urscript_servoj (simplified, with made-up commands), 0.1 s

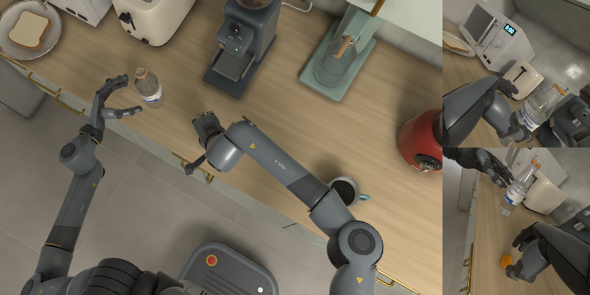R joints 79 4 -77 66 -122 50 -146, 459 286 54, -1 1 -100, 62 78 0, 41, tips 17 19 124, 26 76 125, 6 77 124, -15 78 121. L joints -35 36 17 100 -22 16 147, 451 519 106, 82 -55 -18, -55 -83 1, 81, tips 17 2 124, 28 -95 125, 6 -97 125, -17 -98 121. Torso joints 737. Camera 238 75 1183, 19 14 -97, 50 -86 -2
right: servoj([1.3712, 0.0622, -1.3407, 1.1457, -2.1262, 0.8717, -2.5565])
right: rq_move(146)
right: set_thumb([0.017, 0.019, 0.124])
right: set_index([0.026, 0.076, 0.125])
right: set_middle([0.006, 0.077, 0.124])
right: set_ring([-0.015, 0.078, 0.121])
left: servoj([-0.6122, 0.6307, 0.2881, 1.7373, -0.3852, 0.2752, 2.5653])
left: rq_move(39)
left: set_thumb([0.017, 0.002, 0.124])
left: set_index([0.028, -0.095, 0.125])
left: set_middle([0.006, -0.097, 0.125])
left: set_ring([-0.017, -0.098, 0.121])
set_torso([0.737])

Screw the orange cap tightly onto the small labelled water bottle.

right: servoj([1.3347, 0.0432, -1.3661, 1.1156, -2.1564, 0.8335, -2.5552])
right: rq_move(138)
right: set_thumb([0.017, 0.017, 0.123])
right: set_index([0.026, 0.077, 0.125])
right: set_ring([-0.015, 0.077, 0.121])
left: servoj([-0.5442, 0.6171, 0.2354, 1.7290, -0.3999, 0.2178, 2.5444])
left: rq_move(67)
left: set_thumb([0.017, -0.004, 0.124])
left: set_index([0.028, -0.093, 0.125])
left: set_middle([0.006, -0.096, 0.125])
left: set_ring([-0.017, -0.095, 0.121])
